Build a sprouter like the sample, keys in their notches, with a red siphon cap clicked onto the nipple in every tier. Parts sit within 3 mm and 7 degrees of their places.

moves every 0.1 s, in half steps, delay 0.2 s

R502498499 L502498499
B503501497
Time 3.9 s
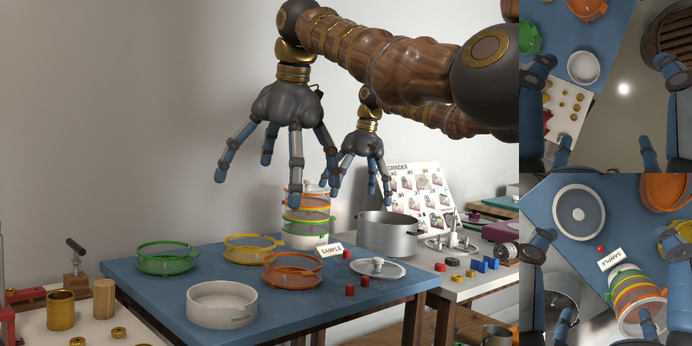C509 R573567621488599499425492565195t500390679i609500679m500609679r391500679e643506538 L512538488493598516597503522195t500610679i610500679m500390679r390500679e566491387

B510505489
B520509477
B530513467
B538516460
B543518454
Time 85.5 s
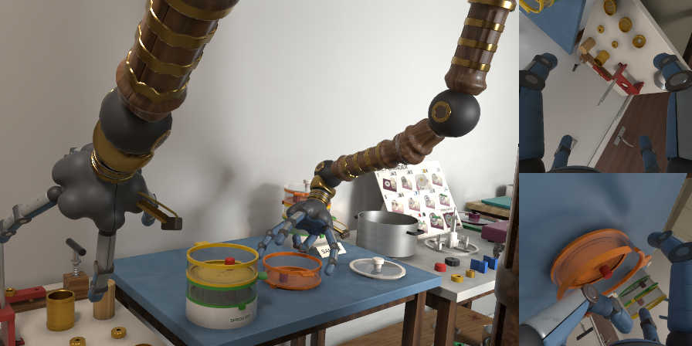C509 R528605570465573441462431438056t500535621i600500679m500610679r400500679e611505541 L434553444456564563537577448195t500610679i610500679m500390679r390500679e512441335

Rt500500501
Ri481500503r519500503
Ri479500503r521500503
Ri481500502r519500502
Rt500500499i487500500r513500500
Ri484500500r516500500
Ri484500500r516500500
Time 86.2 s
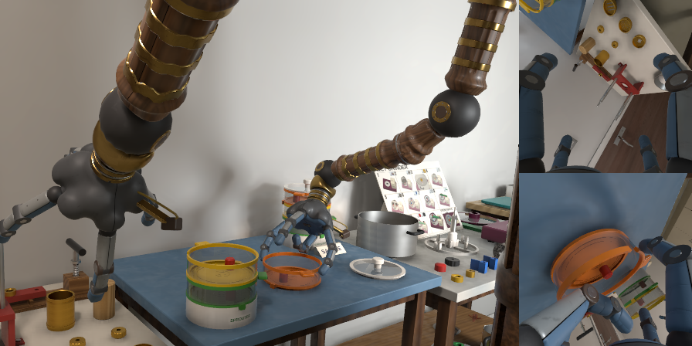C509 R528605570465573441462431438056t500535621i584500681m500610679r416500681e611505541 L434553444456564563537577448195t500610679i610500679m500390679r390500679e512441335

Rt500500501
hold
hold
Ri484500500
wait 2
R499474495
R494446487499504502500
R483422469500512500500
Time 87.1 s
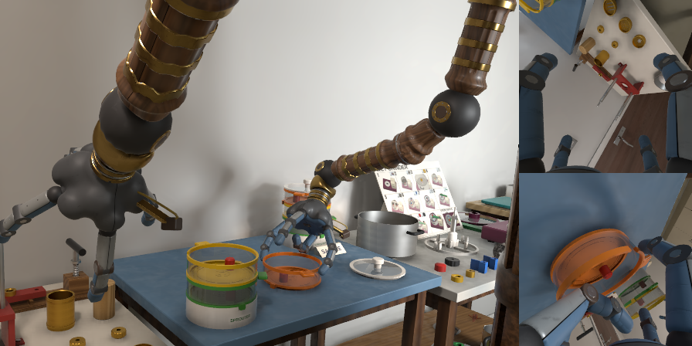C509 R527603570465573441462431438055t500535622i583500681m500610679r416500681e612505540 L434553444456564563537577448195t500610679i610500679m500390679r390500679e512441335

R470404452500520500500
R465398442499522502500
R461400437498524503500
R455406434498526503500
R451416429496528502500
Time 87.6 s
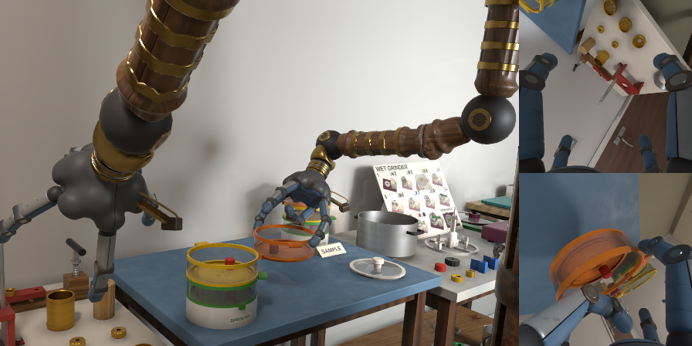C509 R518579558455574449451432445055t500535622i583500681m500610679r416499681e629507528 L434553444456564563537577448195t500610679i610500679m500390679r390500679e513441335

R444444418496532502500
R436470404498536503500
R433488398501538503500e532496489
R433496398501540503500
R438504405499538502500
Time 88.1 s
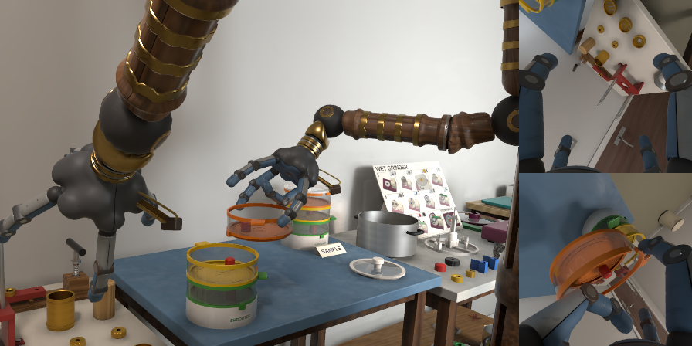C509 R501566535442573465437432463056t500534622i583500681m500610679r416499681e640506522 L434553444456564563537577448195t500610679i610500679m500390679r390500679e512441336

R445508416499534502500
R459510439501524503500
R476508462501514503500
R491506483501506503500
hold
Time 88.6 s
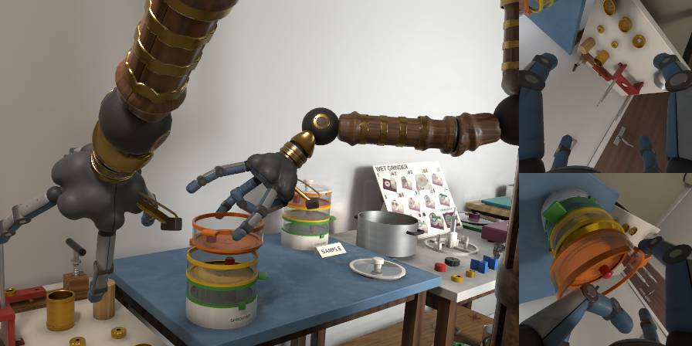C509 R487568515434573482429432481055t500535622i583500681m500610679r416499681e638506521 L434553444456564563537577448195t500610679i610500679m500390679r390500679e512441336

hold
hold
R501504503499502502500
R499508502496502502500
R502512501
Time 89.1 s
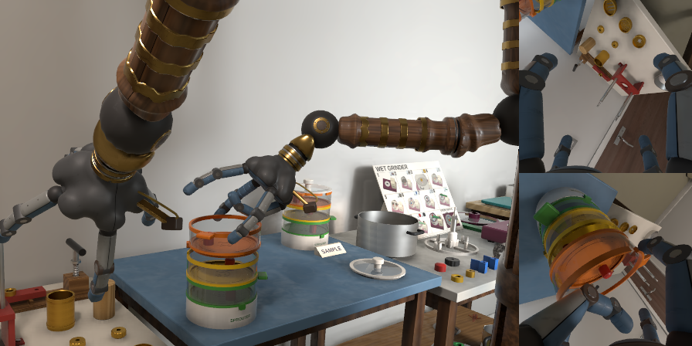C509 R487568515433572483430431482055t500535622i583500681m500610679r416499681e638506521 L434553444456564563537577448195t500610679i610500679m500390679r390500679e512441336

R503514502
R503512502
R502508501
R504508500
R504506500
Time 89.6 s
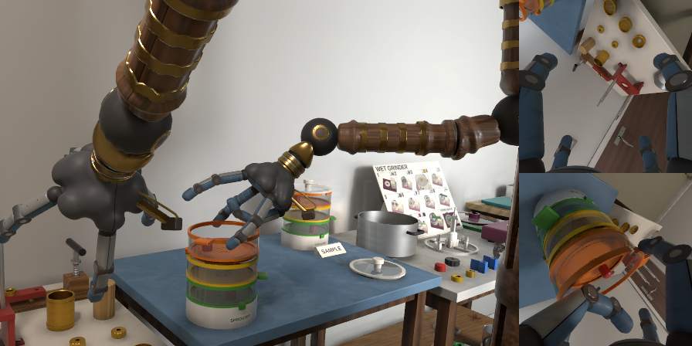C509 R487572515432572482430430483056t500534622i583500681m500610679r416499681e637506521 L434553444456564563537577448195t500610679i610500679m500390679r390500679e512441336

R503504499
R502504501
hold
hold
R504500500
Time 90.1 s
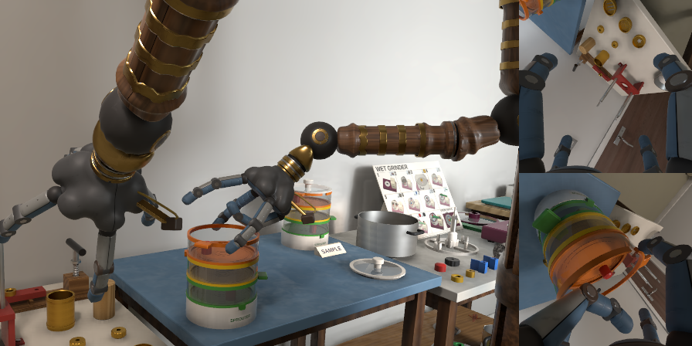C509 R487573515432572482430430483056t500534622i583500681m500610679r416501681e637506521 L434553444456564563537577448195t500610679i610500679m500390679r390500679e512441336

hold
hold
R504498500
R506498501
hold
R504500500
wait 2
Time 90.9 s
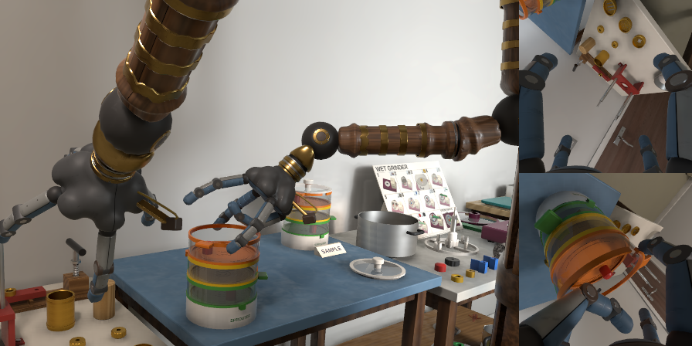C509 R487574515432572482430430483056t500534622i583501681m500610679r416501681e638506521 L434553444456564563537577448195t500610679i610500679m500390679r390500679e512441336

Rt500500499i510500500r490500500
Ri512500499r488500499
Rt500500501i515500498r485500498
Rt500500501i513500498r487499498
Ri507499499r494499499
Ri502499499r499499499
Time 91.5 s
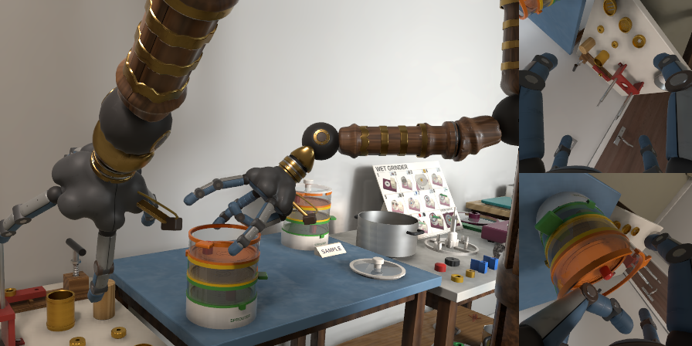C509 R487574515433572482430430483055t500535622i598501680m500610679r401501680e638506521 L434553444456564563537577448195t500610679i610500679m500390679r390500679e512441336

Rt500500499
Ri499500500
hold
Rt500500501
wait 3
Rt500500499
R503498499
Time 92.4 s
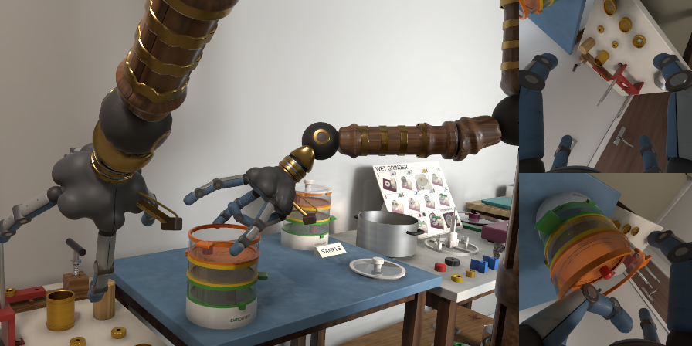C509 R487574515433572482430430483055t500535621i600500679m500610679r400500679e638506521 L434553444456564563537577448195t500610679i610500679m500390679r390500679e512441336

R503496499
hold
Rt500500501
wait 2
R507474504t500500499
R516450512
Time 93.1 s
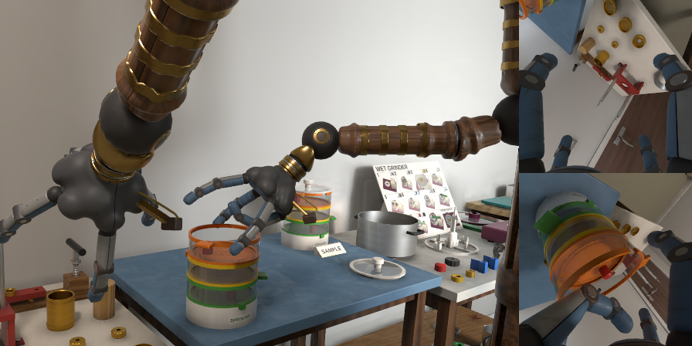C509 R487573515433572482430430483056t500535622i600500679m500610679r400500679e638506521 L434553444456564563537577448195t500610679i610500679m500390679r390500679e512441336

R547452535500496500500
R578468557500494500500t500500501
R594492572499492502500
R597514576498492503500
R596526578501492503500
